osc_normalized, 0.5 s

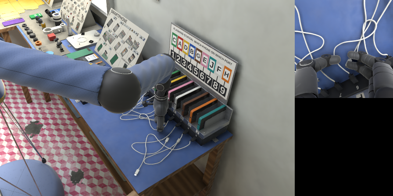R 721 -496 8, 1 0 -100, 61 79 1, 16, tips 0 -20 158, 15 18 160, -15 18 159. Base. Camera 107 -1206 1001, 45 60 -66, 81 -59 1

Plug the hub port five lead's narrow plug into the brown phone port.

[-0.063, 0.016, 0.001, 0.002, 0.012, -0.056, 0.79, 0.000, 0.000, 0.000, 0.000, 0.000, 0.000, 0.000, 0.006, 0.009, 0.000, 0.000, 0.000]
